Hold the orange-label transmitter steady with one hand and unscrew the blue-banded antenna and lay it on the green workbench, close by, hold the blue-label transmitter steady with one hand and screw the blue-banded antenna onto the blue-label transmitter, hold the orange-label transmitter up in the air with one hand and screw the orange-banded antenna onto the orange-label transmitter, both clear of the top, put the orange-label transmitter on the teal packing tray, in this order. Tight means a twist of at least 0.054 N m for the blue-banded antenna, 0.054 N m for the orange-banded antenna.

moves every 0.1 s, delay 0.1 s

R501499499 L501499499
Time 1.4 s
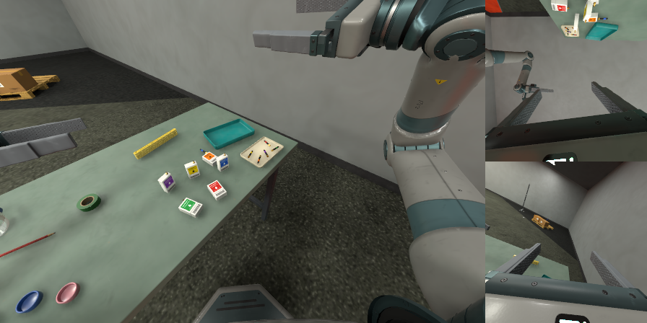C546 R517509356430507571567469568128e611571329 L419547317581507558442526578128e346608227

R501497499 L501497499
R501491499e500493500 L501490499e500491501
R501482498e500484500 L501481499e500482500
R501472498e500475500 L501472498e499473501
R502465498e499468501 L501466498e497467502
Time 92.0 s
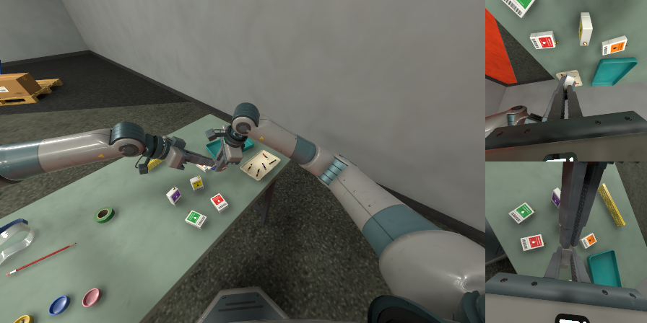C546 R474621359459590516478473593021e575599333 L471611356564568535448504586008e353562291

L501499499550552528500
L502498499550553529500
L501498499550553529500e501486503
L501499499550553528500
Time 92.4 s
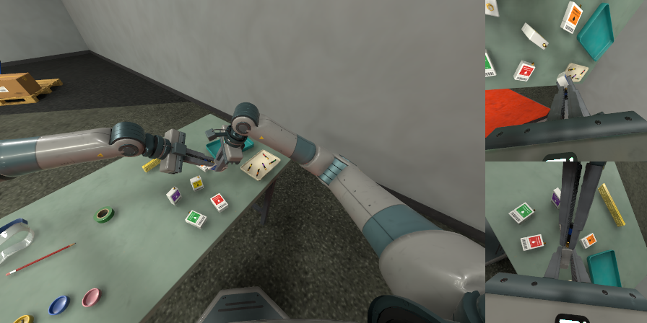C546 R474621359459590517477472593021e575599333 L471611356564568536509448585008e353558292

L501499499550553528500
L501499499550552528500e503486503
L501499499550552529500
L502499499550553529500
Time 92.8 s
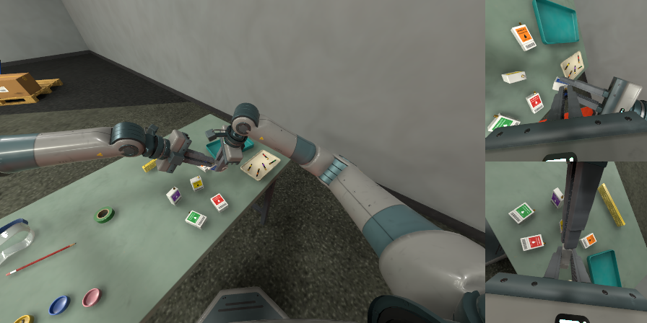C546 R474621359459590517478472593021e575599333 L471611356564568536563427526008e353554292

L502499499550553529500
L501499499550553528500e505483504
L501499499550553528500
L501499499540543523500
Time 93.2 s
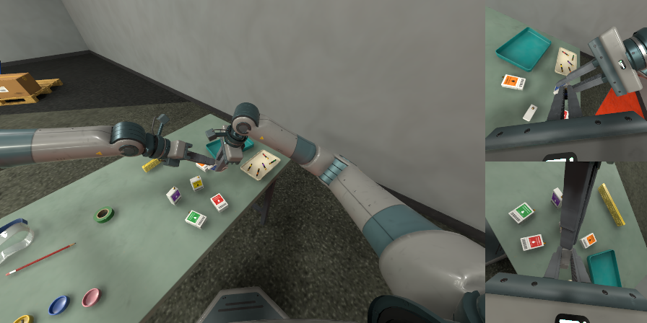C546 R474621359459590517478472593021e575599333 L471610356564568536574457449008e354549293

L501499499526527515510
L501499499513513508508
hold
L498496497
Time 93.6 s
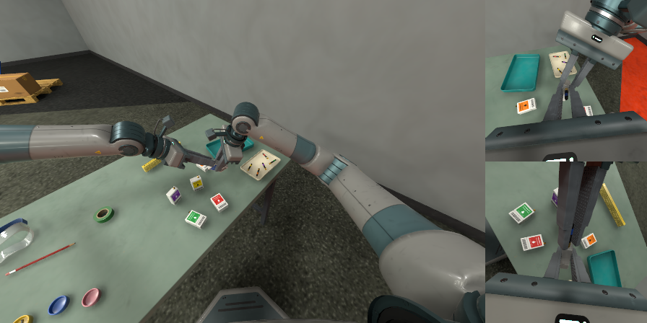C546 R474620359459590516477473593021e575599333 L471610356564568536559487420016e354545293

L494491494
L489486491
L487483490
L489486492
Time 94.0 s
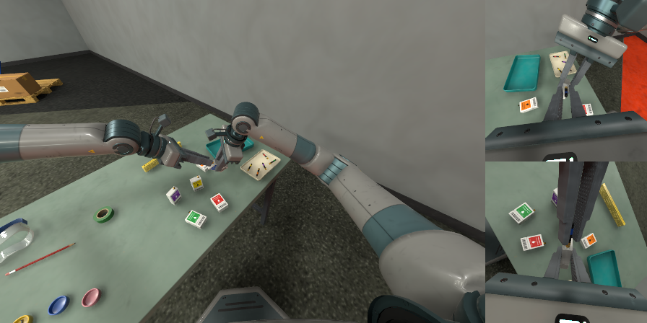C546 R474620359459590516477473593021e575599333 L468608354564568536558488420016e353544291

L494491495
L498496497
hold
hold
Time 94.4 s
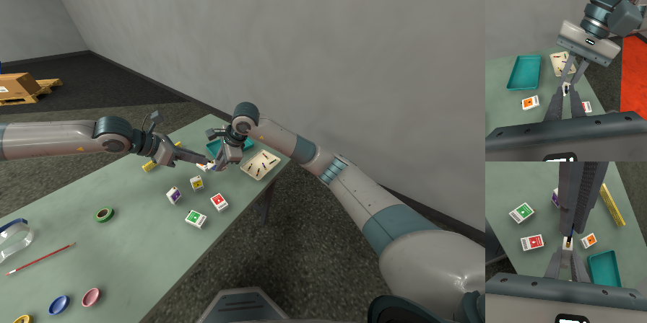C546 R474620359459590516477473593021e575599333 L466605353564568536558488420016e350543287

hold
hold
L499497498
L497494496500500500505
L492489494
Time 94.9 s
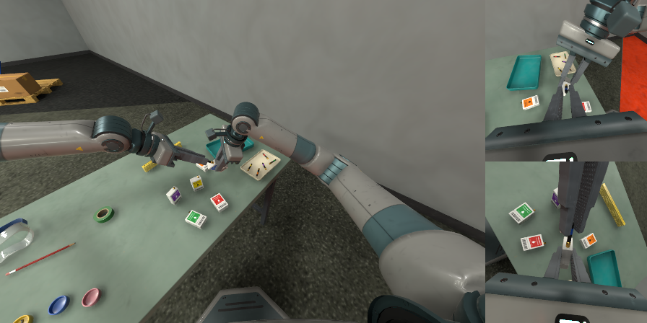C546 R474620359459590516477473593021e575599333 L465605353564568536558488420018e350543287

L488484491500500500503
R501500499499498502500 L484481489
R501503500496496503500 L484481488
R502507502492493507500 L486484491
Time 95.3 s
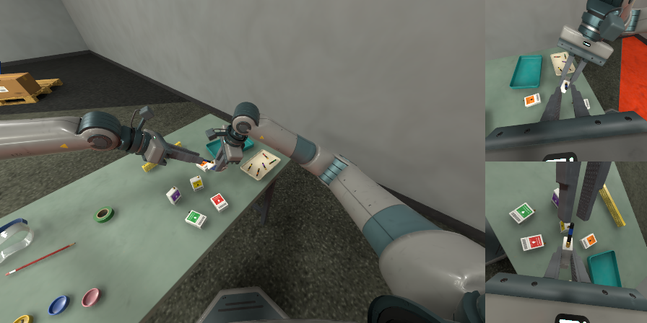C546 R474621359458590516477473593021e575599333 L461600350564568536559488420024e348542282

R503512503488490511500 L491488493e495495489
R504516504484486514500
R505518506482484517500 L499496497
R505519506480483519500
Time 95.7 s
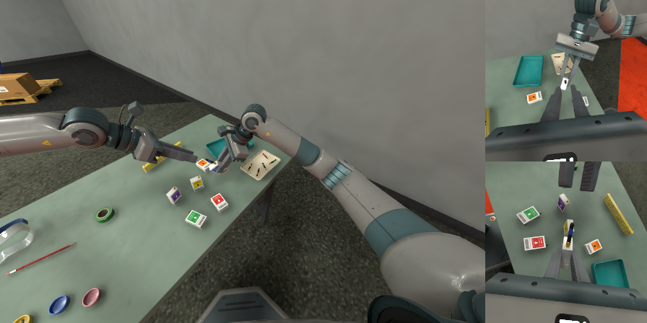C546 R474625361448585498468483593021e579603330 L458597349564568536559488420024e345540278

R505518507480483520500
R505518507480483521500
R505517506481483521500 L501499499
R506518506482484521500
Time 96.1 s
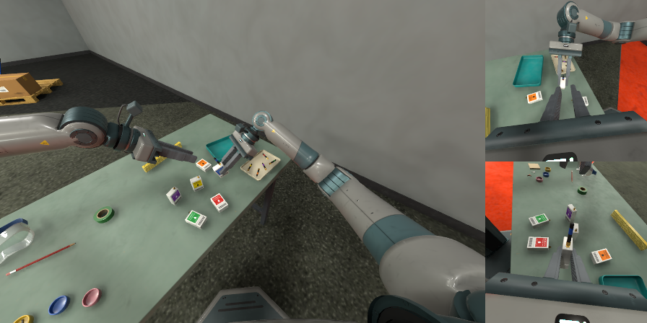C546 R476631363434568468452495588021e578609327 L458597348564568536558488420024e345540277

R507518506483486519500
R506521505486488516500
R505523503490491512500
R503523500494495507500
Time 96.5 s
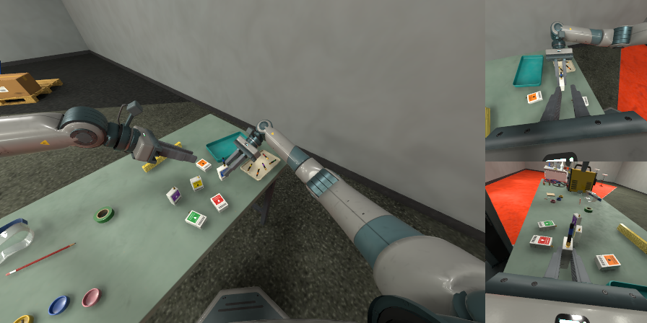C546 R477638365429546447440500580021e569611327 L458597348564568536559487420024e345540277

R502520499
R502514499499499501500
R502508499
hold
